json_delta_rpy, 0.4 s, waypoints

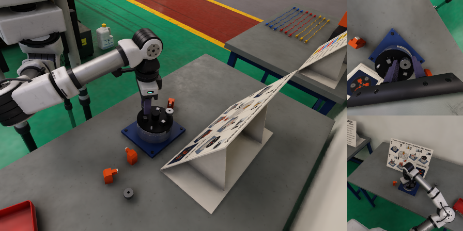R 649 137 942, 1 1 -100, -88 48 0, 35. Base. Camera 1065 -232 1467, -44 55 -71, 70 70 12

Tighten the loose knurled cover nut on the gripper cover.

{"arm": {"position": {"x": -0.2, "y": 0.4, "z": 0.3}, "rotation": {"roll": 0.0, "pitch": 0.0, "yaw": 1.1}, "grip": 0.13}, "base": {"forward": 0.4, "left": -0.5, "turn_left": 0.0}}
